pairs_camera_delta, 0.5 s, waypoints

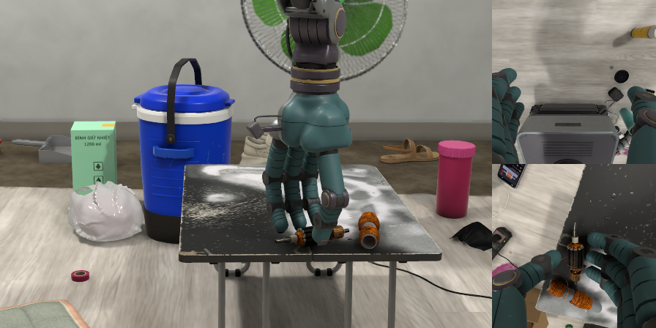R 112 101 1442, -2 97 25, -42 -24 88, 47, tips 0 -39 232, 37 37 235, 0 36 235, -37 37 235. L -291 166 600, -1 97 26, -5 -26 96, 202, tips 0 120 232, 37 -117 234, 0 -117 234, -37 -117 234. Camera 799, 1 -97 -26

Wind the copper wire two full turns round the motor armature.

R: position x=+0 y=+20 z=+5 rotation rx=+0.2 ry=+0.0 rz=+0.1 grip=+1 thumb thumb_x=+0 thumb_y=+0 thumb_z=+0 index index_x=+0 index_y=+0 index_z=+0 middle middle_x=+0 middle_y=+0 middle_z=+0 ring ring_x=+0 ring_y=+0 ring_z=+0 | L: position x=+0 y=+0 z=+0 rotation rx=+0.1 ry=+0.0 rz=+0.1
